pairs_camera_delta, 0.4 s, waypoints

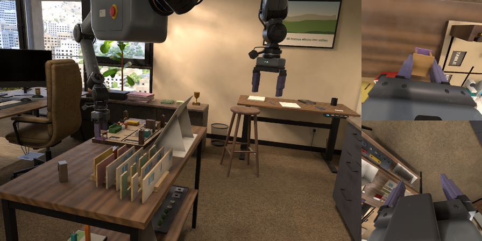R 323 -111 1058, -5 97 25, 63 23 -74, 94. L -419 68 1480, -5 97 25, 37 -22 91, 43. Base. Camera 544, 5 -97 -25

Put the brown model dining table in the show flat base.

R: position x=+0 y=+0 z=+0 | L: position x=+33 y=-24 z=+83 rotation rx=+0.1 ry=-5.2 rz=-1.0 grip=-10
